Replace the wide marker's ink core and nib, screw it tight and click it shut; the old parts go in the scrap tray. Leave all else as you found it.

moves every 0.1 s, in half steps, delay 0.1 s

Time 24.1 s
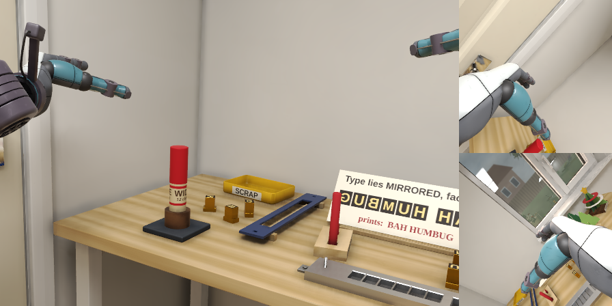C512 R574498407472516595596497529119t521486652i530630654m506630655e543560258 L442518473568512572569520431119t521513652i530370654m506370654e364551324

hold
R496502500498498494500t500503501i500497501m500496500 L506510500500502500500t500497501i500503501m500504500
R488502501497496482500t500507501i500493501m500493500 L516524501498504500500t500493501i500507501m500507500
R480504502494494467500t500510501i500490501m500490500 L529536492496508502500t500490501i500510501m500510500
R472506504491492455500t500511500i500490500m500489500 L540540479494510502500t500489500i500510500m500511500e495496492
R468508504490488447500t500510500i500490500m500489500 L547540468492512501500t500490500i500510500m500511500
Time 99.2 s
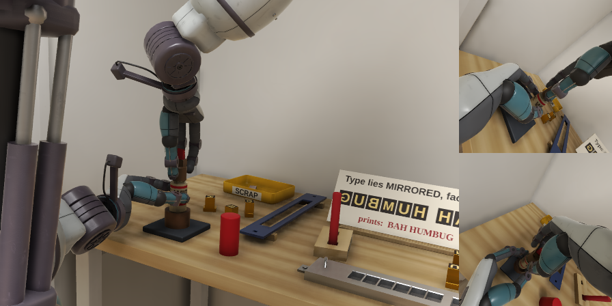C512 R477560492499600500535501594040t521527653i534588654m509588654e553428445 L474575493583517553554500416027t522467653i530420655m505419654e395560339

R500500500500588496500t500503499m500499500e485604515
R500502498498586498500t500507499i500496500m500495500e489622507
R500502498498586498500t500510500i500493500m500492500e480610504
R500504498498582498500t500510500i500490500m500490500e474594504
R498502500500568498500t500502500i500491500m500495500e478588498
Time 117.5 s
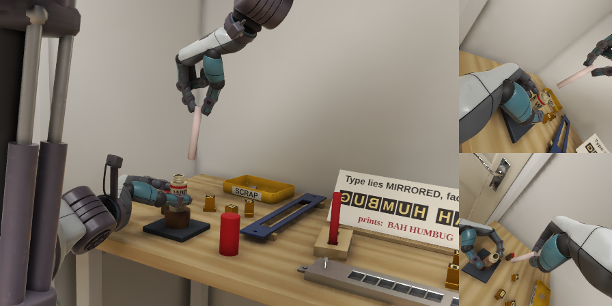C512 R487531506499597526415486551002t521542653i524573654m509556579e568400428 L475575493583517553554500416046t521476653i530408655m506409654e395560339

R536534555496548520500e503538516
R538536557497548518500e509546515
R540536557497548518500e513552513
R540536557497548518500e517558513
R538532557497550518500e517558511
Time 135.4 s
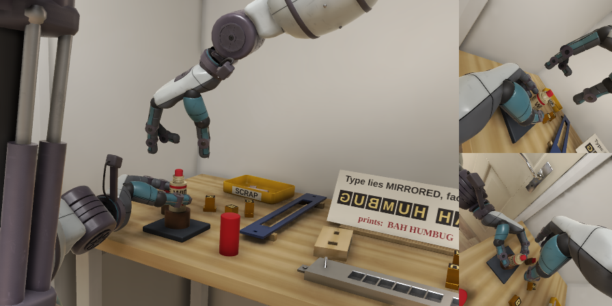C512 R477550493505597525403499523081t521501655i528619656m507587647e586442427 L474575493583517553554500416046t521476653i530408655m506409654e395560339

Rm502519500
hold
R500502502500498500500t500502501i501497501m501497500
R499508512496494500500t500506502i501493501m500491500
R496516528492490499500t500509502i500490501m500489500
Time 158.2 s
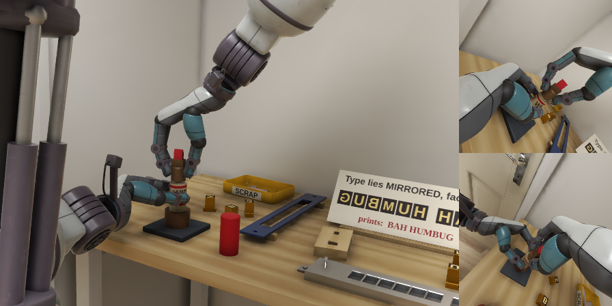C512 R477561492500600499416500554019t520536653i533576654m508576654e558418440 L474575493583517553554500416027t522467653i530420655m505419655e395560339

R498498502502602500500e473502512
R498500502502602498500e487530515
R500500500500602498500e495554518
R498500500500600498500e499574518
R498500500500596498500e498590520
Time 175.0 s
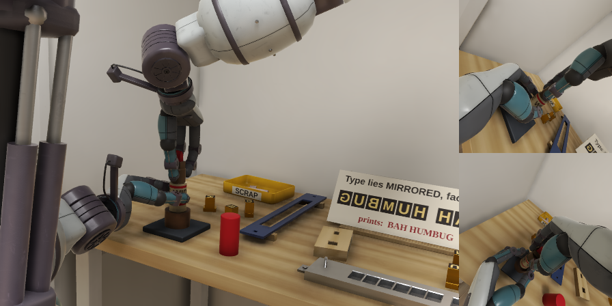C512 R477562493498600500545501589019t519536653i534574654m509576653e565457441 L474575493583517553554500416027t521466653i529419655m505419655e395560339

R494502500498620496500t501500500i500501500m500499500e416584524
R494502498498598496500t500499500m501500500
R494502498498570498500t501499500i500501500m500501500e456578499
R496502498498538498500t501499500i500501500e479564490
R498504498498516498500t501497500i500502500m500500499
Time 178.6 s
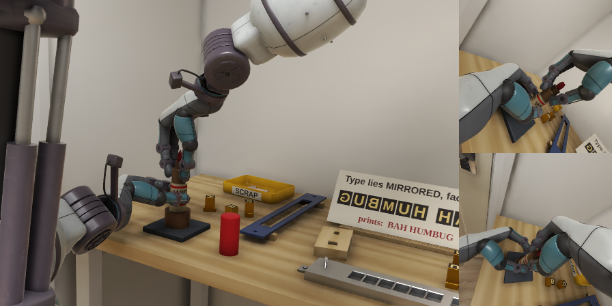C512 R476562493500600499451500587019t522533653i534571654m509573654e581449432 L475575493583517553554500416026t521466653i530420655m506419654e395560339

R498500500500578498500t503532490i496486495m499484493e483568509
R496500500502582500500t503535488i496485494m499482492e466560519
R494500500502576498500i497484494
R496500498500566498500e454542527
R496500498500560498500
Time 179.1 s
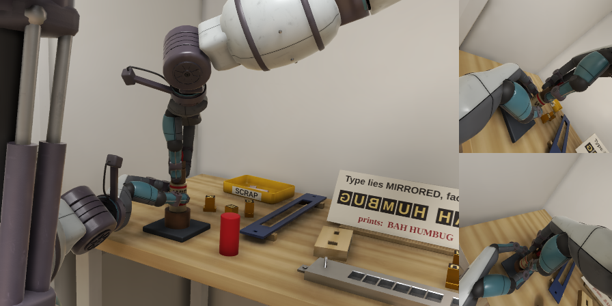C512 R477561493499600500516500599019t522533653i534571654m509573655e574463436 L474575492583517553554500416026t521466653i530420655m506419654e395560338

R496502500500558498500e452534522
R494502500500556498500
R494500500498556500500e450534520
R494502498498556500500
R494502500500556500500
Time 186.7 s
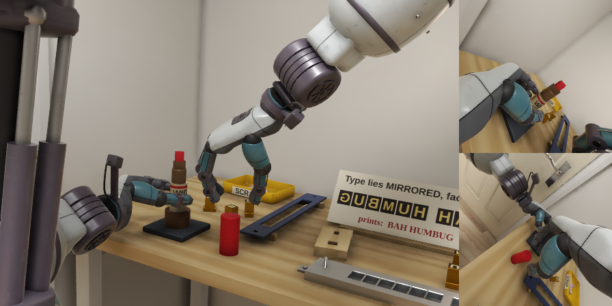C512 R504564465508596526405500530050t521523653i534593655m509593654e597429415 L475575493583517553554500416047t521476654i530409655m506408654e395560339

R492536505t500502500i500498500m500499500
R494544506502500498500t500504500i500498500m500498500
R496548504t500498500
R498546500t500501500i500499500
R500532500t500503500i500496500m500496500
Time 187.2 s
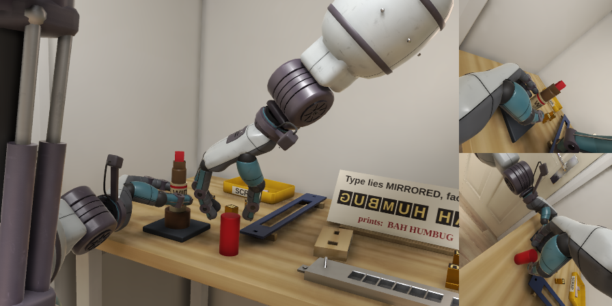C512 R503574466508596526404500529044t521527653i534591654m509591654e596438417 L475575493583517553554500416047t521476654i530409655m506408654e395560339

R500516500t500507500i500492500m500493500
R500506500t500510500i500490500m500490500
R500502500t500510500i500489500m500489500
Rt500499500i500499500m500489500
Rt501510497i499496498m500497498
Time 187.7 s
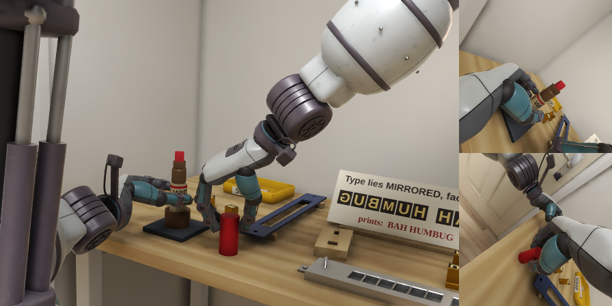C512 R503578466508596527404500529029t521532654i534582655m509582655e597443417 L475575493583517553554500416047t521476654i530409655m506408654e395560339

Rt503523493i498491497m499494496
Rt503526492i499490497
Rt502521494i499490497
Rt502521495i499488497m500491497
hold
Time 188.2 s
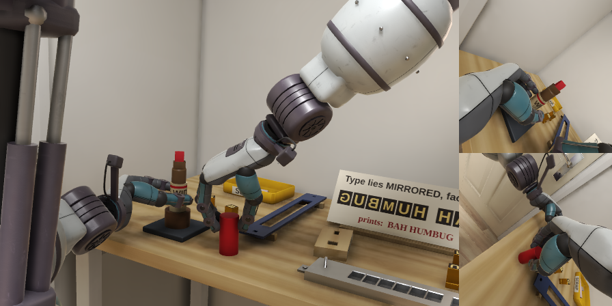C512 R503578466508596527404500529027t522535652i534582654m509582654e597443417 L475575493583517553554500416047t521476654i530409655m506408654e395560339

Rt502521494i498487497m500490496
R500498500t502523494m499489496
R500486500t502523493
R500468502t502524493i498486496
R496436506500498502500
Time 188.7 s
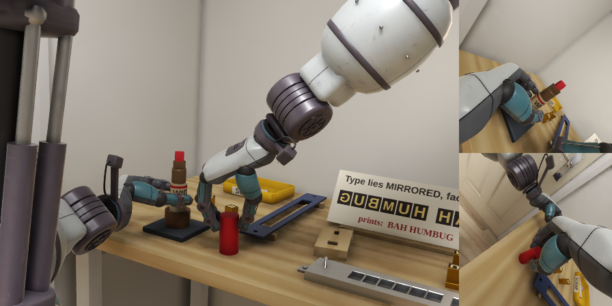C512 R503577466508596527404500529027t521535653i534582655m509581654e597442417 L475575493583517553554500416047t521476654i530409655m506408654e395560339

R491412507500498504500t503525492m500489495
R491398509500498504500t503527491i498485495m500488495
R491398509498496506500
R491396511498496506500t503529490i497484495m499487495
R491398513500498506500
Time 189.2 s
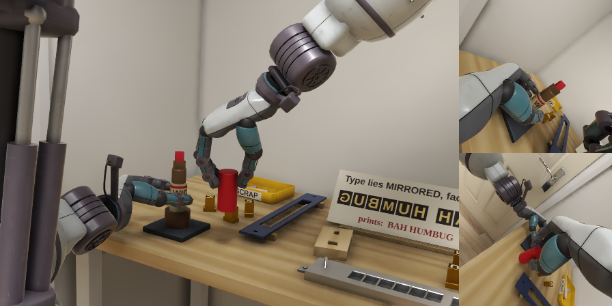C512 R501555467505596527404497527026t521535653i535582654m509581654e595422415 L475575493583517553554500416047t521476654i530409655m506408654e395560339

R484410519500498504500
R474428530500498504500t504529490
R456456551500498506500
R443484568498498506500
R436500577498496506500
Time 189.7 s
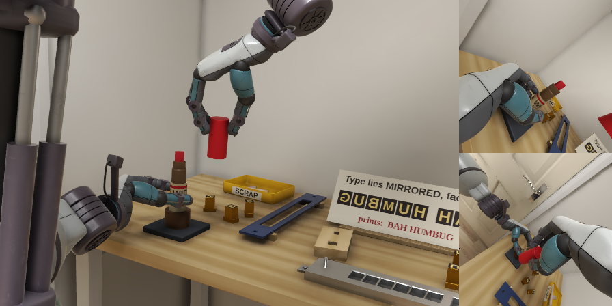C512 R495534474500596527403493525026t521535653i534582655m508581654e588403413 L475575492583517553554500416047t521476654i530409655m506408654e395560338

R434498577
R445500562502498504500
R459500543502498504500
R480500521
hold
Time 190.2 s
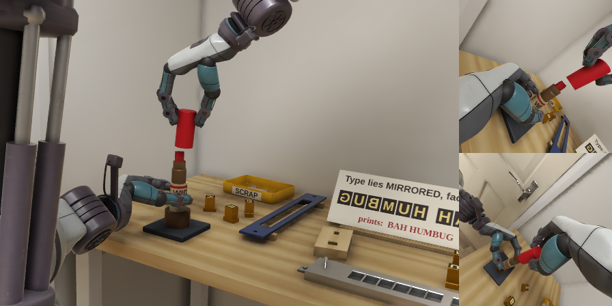C512 R480535491495597525403490523026t521535653i534582655m508581654e574405427 L474575493583517553554500416047t521476654i530409655m506408654e395560339

R502500500
hold
hold
hold
hold
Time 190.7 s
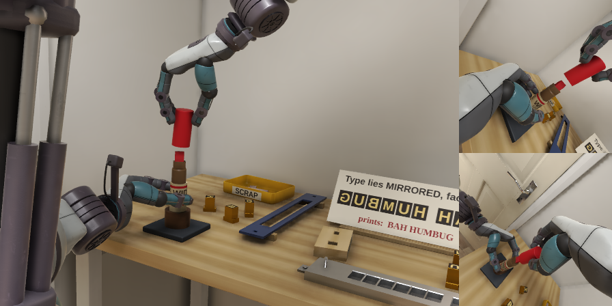C512 R479534492495597525403489523026t521535653i534582655m508581654e574406427 L475575493583517553554500416047t521476654i530409655m506408654e395560339

hold
R504514502494502504500
R506528504487502507500
R506536502490500505500
R504530502496500502500
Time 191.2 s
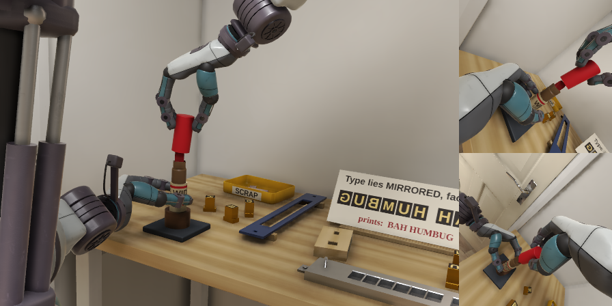C512 R480538492492598520404487524026t521535653i534582655m508581654e573408428 L475575492583517553554500416047t521476654i530409655m506408654e395560339

R500520500
R498512498
R496506500
R494502500
R492502499500500498500
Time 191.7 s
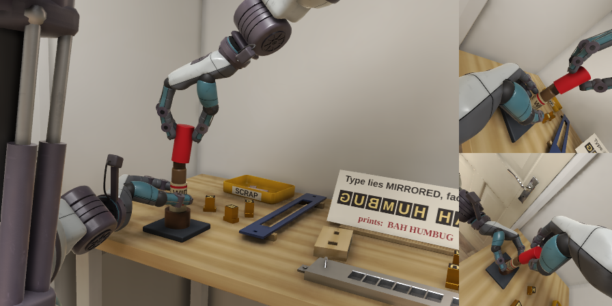C512 R479542492492598520404487524026t521535653i534582655m508581654e573413430 L475575492583517553554500416047t521476654i530409655m506408654e395560339

R492502499500500496500
R490504499501500492500
R492506499501500488500
R492508499501500486500t503529490i498483495m500487495
R494510500501500486500
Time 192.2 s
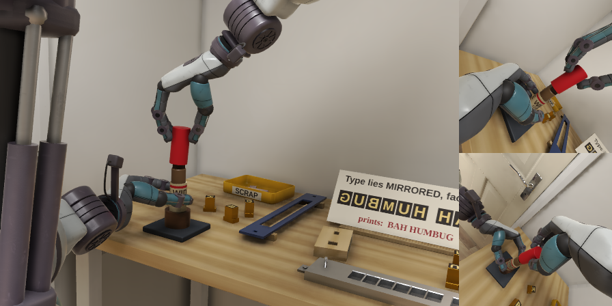C512 R478543492499598520403494524026t521535653i534582655m508581654e568410432 L475575493583517553554500416047t521476654i530409655m506408654e395560339

R496508500501500490500
hold
R500500498
hold
hold
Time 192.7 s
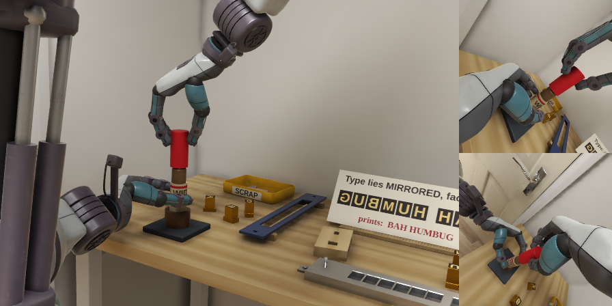C512 R477545492504598520403499524026t521535653i534582655m509581654e561406435 L475575493583517553554500416047t521476654i530409655m506408654e395560339

R500500500
R500504500t504535487i497479493m500484493
R500510500t504537486m500483493 L500500502
R500518500i496478493m499483493
R500524500
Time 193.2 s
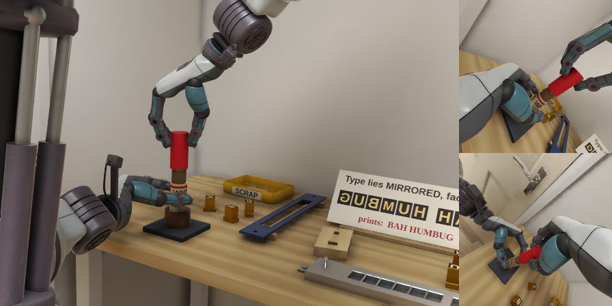C512 R477546492504598520403499524026t521535653i535581655m510581654e561407435 L475575493583517553554500416047t521476654i530409655m506408654e395560339

R500526500 L500500502t500495500i500504500m500503500
R500526502 Lt500494500i500505500m500505500
R500524500 L500500502t500494500i500505500
R500524500 Lt500495500i500505500m500505500
R500520500502500500500 Lt500495500i500505500m500505500
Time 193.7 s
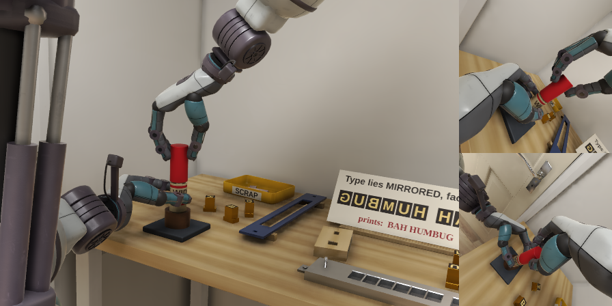C512 R477553492504598520403499524026t520535653i533582655m508581654e562413437 L475575493583517553554500416036t521470654i530414655m506413654e395560339

R500522498 Lt500500499i500505500
R502526498 Li500505500m500505500
R502528502t506538485i498480493 Lt501493499i500505499m500502500
R502532504 Lt502477495i500514496m500506498
R502532502 Lt504464488i499523491m501511495
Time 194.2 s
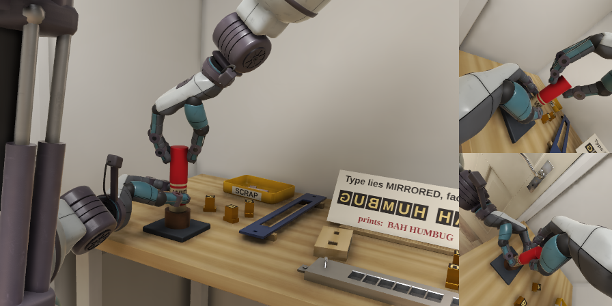C512 R477554492503598522403498524025t519535653i533581654m508580653e564416437 L474575493583517553554500416029t521467653i530418655m506417655e395560339

R502532502 Lt504461485i499526490m501513495
Lt504461484i499528489m501514494
Lt504461485
hold
hold
R504512502
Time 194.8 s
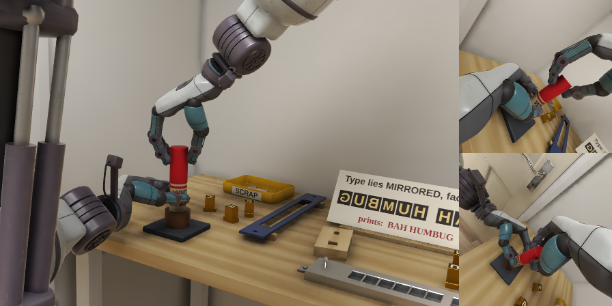C512 R477554492503598522403498524025t518535652i534580654m508579652e564417437 L475575493583517553554500416026t521465653i530419655m506418654e395560339

R504500502
R502498502
R502496502
hold
hold
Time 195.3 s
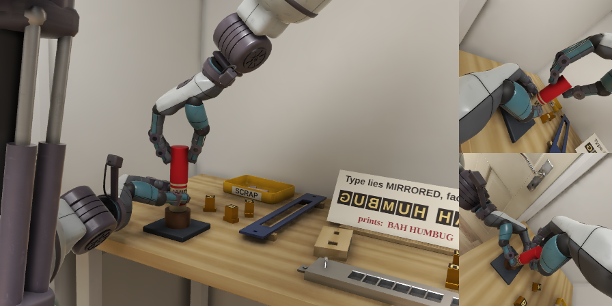C512 R477554492503598521403498524025t519535653i534581654m508580653e564416437 L475575493583517553554500416026t521465653i530419655m506418654e395560339

hold
hold
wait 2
R500500498
hold
hold
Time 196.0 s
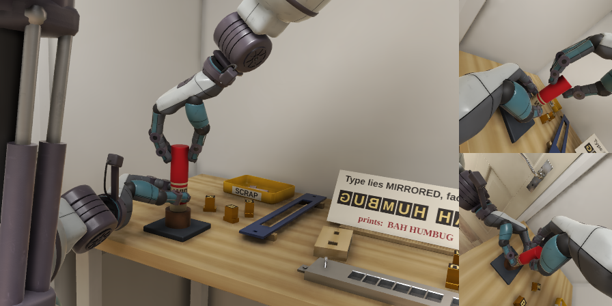C512 R478553492503598521403498524025t519535653i534581654m508580653e564415437 L475575493583517553554500416026t521465653i530419654m506418654e395560339

R500502500t505529490i497486496m500487495 Lt503470490i500520494m500510497
R500504500t501510498i499495499m500496499 Lt501489497i500507498m500504499
Rt500499500i500501500m500501500 Lt500501500i499500500m500500499
R500500498 L498500500i499500500m500500499
R500488498i500501500m500501500 L490498493i500499500m500499500
R500472500t500500499 L481496486t500499500i500499500m500499500
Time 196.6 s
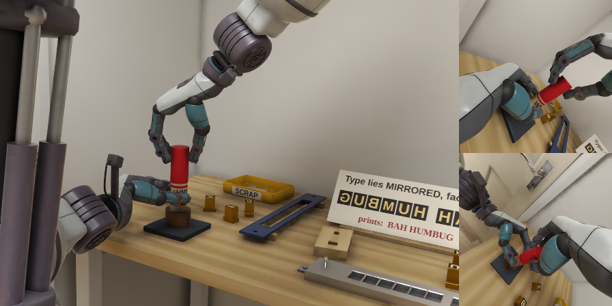C512 R478553492504598521403498524029t519532653i534582654m508582653e564415437 L475575493583517553554500416030t521468653i529418655m506417654e395560339

R498454500t500498500i500502500m500502500 L467494479t500501499i500497499m500497500
R502444494m500503500 L458492473
R528440476506500504500t501493500i500506500m500507500 L448484466t500506500i500495500m500495500
R556438456511498509500t502492500i499509500m500509500 L445472464t500508500i500493500m500492500
R575436444513498513500t502490500i499511500m501511501 L445462462t500510500i500490500m500490500e433464463
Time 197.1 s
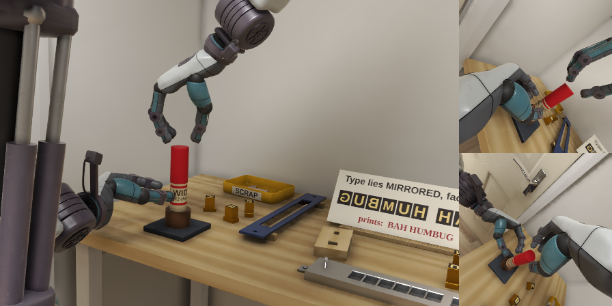C512 R479542491503597523403498524036t519530653i535586655m508586654e566405431 L465572488583517553554500416036t521470653i530414654m506413654e388556333

R575436444513498513500t502490501i499511500m501511501 L447456462t500510500i500489500m500489500e436462467
R558450454511498511500t501490500i500511500m500512500 L452464468t500511500i500489500m500489500e448466472
R537470467508498507500t501492500m500508500 L462478477t501509500i500492500m500492500e466474475
R519482485504500504500i500504500m500504500 L479486490
Rt500498500 Lm500499500
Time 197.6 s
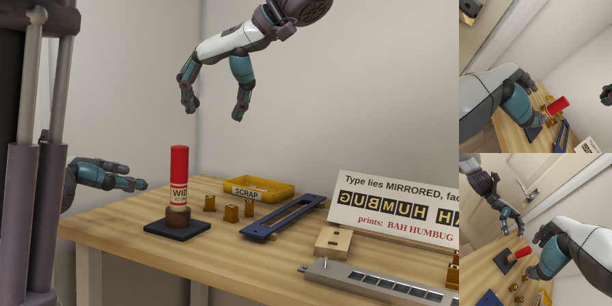C512 R494527478493594534403486521068t521515653i534602655m509603654e594406409 L453563479583518553554500416067t521485653i530399654m506397654e373548325

hold
hold
hold
hold
R500500498
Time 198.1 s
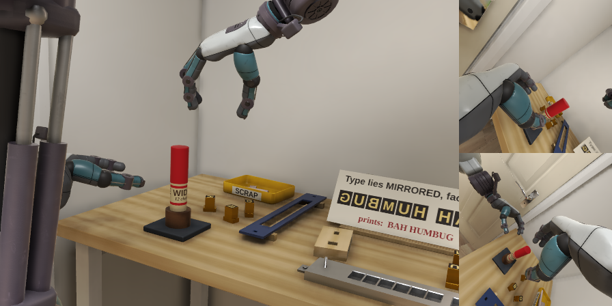C512 R495526478493594534404485522071t521513653i534603655m509604654e596406407 L452563479583517553554500416070t522487653i530397654m506396654e372547325

R500500498
hold
hold
hold
hold
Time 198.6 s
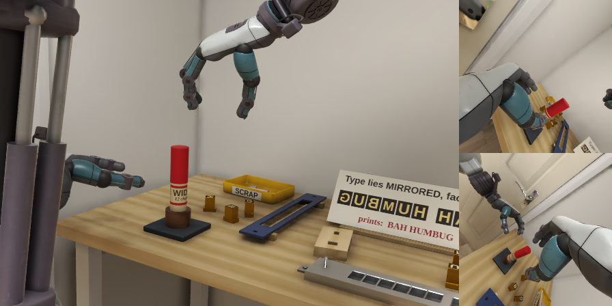C512 R495526478493594534404485522071t521513653i534603655m509604654e596406407 L452563479583517553554500416070t522487653i530397654m506396654e372547325

hold
hold
hold
hold
hold
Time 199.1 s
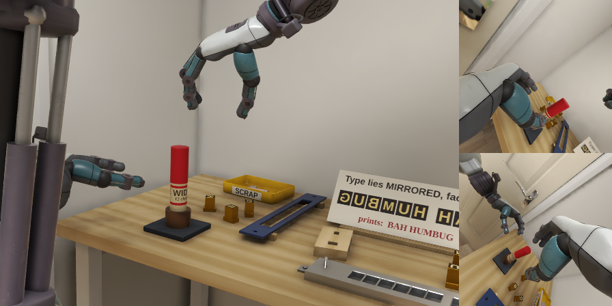C512 R495526478493594534404485522071t521513653i534603655m509604654e596406407 L452563479583517553554500416070t522487653i530397654m506396654e372547325

done
